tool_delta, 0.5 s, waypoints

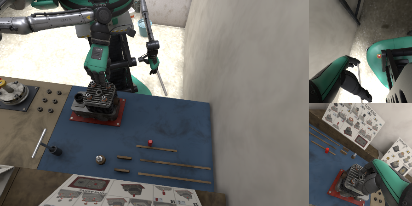R -155 531 387, 0 100 -5, -20 -5 -98, 10, tips 15 29 124, 15 65 126, 6 44 74, -10 40 66, -21 39 59. L -1 886 777, -44 76 48, -61 -65 46, 96, tips 15 12 123, 21 -106 124, 4 -106 125, -13 -107 122, -28 -104 102. Base. Camera 1522, 5 87 48, 100 -6 0

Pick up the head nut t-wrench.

R500500500500500500564t500463501i505537500m498543550r500500500l501500500 L500500500 B500500500
